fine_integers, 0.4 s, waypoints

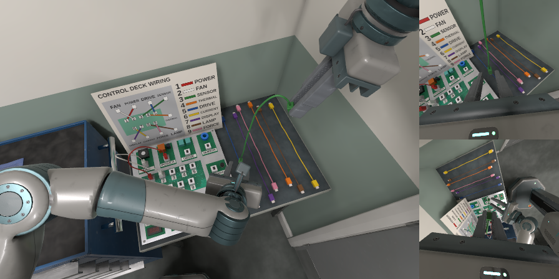R 583 -386 474, 6 25 -97, -97 24 0, 15. L 580 -291 188, 69 -20 -70, -28 -96 0, 35. Base. Camera 335 -225 805, 49 2 -87, -4 -100 -5
58295,-38625,47369,-18062,23004,2390,1470,58030,-29089,18780,27719,-3906,11663,3474,0,0,0

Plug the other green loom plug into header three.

58273,-38620,47385,-18061,22999,2400,39,59503,-29621,18306,27698,-3774,11739,3474,-13,15,3
